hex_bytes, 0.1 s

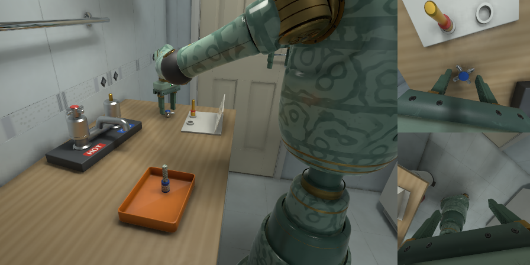R 361 205 1094, 0 100 0, 81 0 58, 110. L -116 373 944, 0 100 -1, -58 0 -81, 56. Base. Camera 409, 2 45 89, 100 -3 0

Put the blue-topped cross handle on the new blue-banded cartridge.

8008008008008008000007FD8028508008008007E1800800800
